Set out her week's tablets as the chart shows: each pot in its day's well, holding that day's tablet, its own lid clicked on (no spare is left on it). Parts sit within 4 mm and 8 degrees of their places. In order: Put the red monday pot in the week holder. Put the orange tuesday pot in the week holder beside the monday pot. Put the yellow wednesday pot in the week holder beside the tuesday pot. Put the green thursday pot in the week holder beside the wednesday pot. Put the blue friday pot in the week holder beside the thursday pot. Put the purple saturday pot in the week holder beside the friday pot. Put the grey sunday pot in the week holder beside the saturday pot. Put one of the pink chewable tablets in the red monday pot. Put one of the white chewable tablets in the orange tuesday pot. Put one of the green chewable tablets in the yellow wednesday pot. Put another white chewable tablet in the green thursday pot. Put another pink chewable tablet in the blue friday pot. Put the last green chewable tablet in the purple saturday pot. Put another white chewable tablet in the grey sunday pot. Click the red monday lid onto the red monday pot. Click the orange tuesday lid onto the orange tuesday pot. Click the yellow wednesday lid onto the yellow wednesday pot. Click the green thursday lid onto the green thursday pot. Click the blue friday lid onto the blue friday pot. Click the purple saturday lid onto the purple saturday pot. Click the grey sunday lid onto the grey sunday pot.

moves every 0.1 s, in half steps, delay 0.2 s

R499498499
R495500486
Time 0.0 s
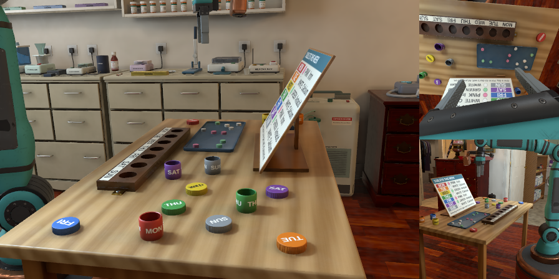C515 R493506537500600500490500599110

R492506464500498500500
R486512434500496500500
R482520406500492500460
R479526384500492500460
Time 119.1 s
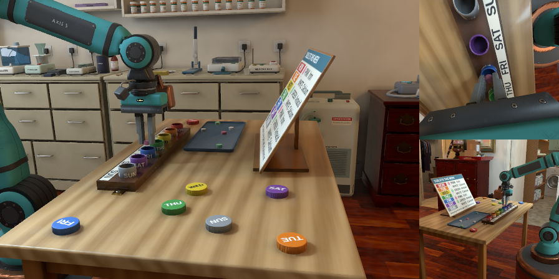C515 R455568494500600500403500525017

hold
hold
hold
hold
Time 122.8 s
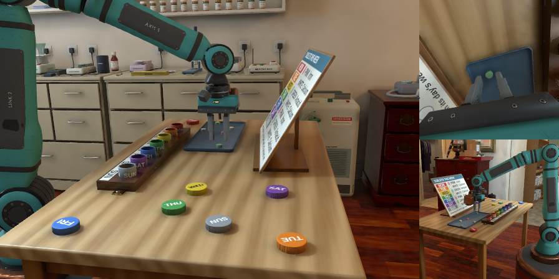C515 R503577526500600500403500525031

hold
hold
hold
R500498500500500500495
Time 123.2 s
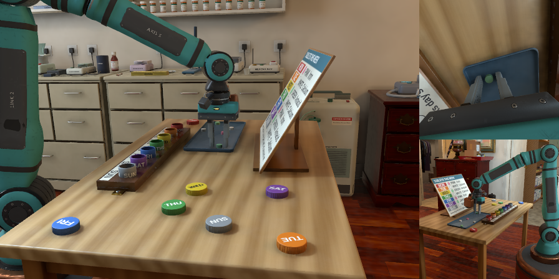C515 R502580526500600500403500525031

hold
R500498500500500500495
hold
R497498500500500500495
hold
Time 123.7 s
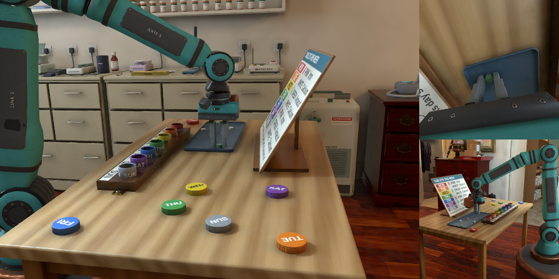C515 R503580526500600500403500525021

R497498500500500500495
hold
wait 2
R499474499
R497450497
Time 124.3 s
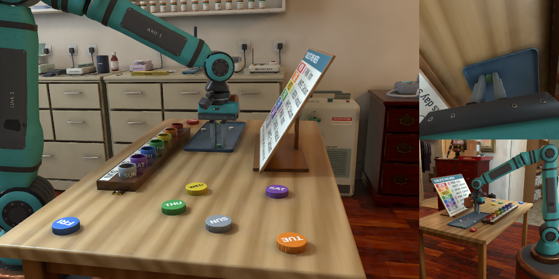C515 R502580526500600500403500525017

R489414491
R478396482
R454400458
R430418434
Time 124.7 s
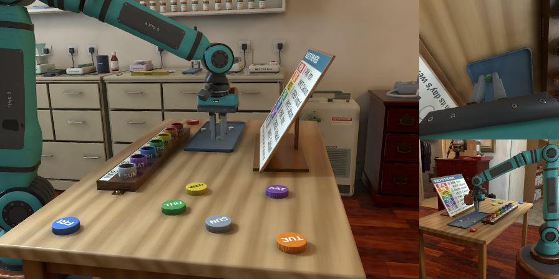C515 R502571525500600500403500524017

R408446413
R396466402
R392480398
R391488397
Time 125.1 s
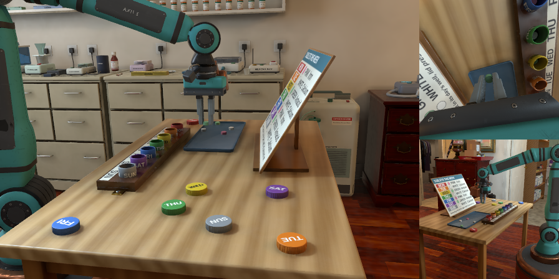C515 R490560514500600501403500525017

R389496395
R389502395
R389512395
R392518398
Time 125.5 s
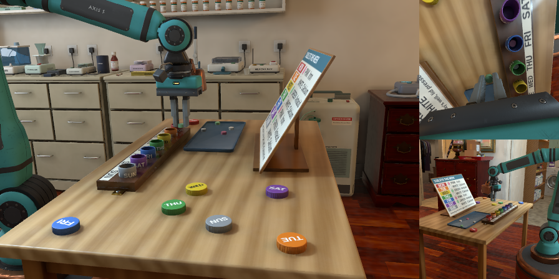C515 R473559498500600501403500524017

R399524405
R411528416497500500500
R434530438
R455532459
